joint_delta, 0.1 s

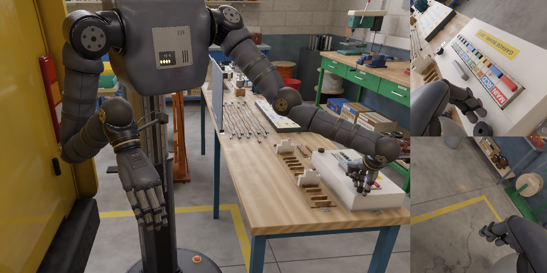R joints -7 14 -2 137 9 -91 11, 404 -232 242, 0 0 -100, 100 0 0, 96, tips 15 -12 123, 21 106 124, 4 106 125, -13 107 122, -28 104 102. L joints 44 12 17 33 -35 -98 122, 518 476 88, 0 0 -100, 78 -63 0, 35, tips 15 -22 124, 24 -72 126, 6 -72 125, -10 -40 66, -22 -39 60. Torso joints 933. Base. Camera 926 -438 664, -75 51 -41, 56 83 0

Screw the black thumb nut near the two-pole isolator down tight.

R499500500501500500500500t500500500 L495500499512503500487493t500494500i500507500m500506500r500500500l500500500 B500500500
